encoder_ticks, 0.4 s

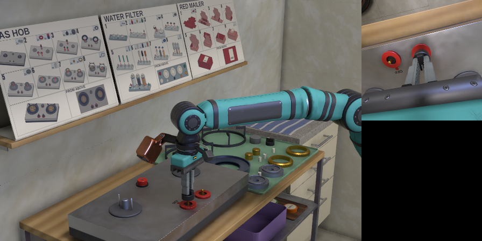R joints -48 29 62 0 88 51, 647 661 139, 0 0 -100, 5 100 0, 11. Camera -75 1906 831, 49 -81 -31, -86 -51 0
1496,2381,2756,2047,3053,2633,11

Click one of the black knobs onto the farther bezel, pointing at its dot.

1497,2379,2766,2047,3044,2632,0
